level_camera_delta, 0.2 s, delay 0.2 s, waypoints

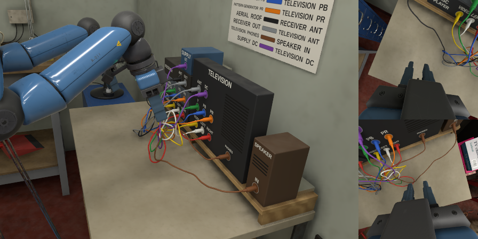R -35 316 701, 33 94 8, 23 0 -97, 27. L -230 376 1061, 27 94 20, 60 0 -80, 27. Base. Camera 1308, 2 43 90, 100 -5 0

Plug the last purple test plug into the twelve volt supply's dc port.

R496533401500504500500 L500500500501500500500 B500500500
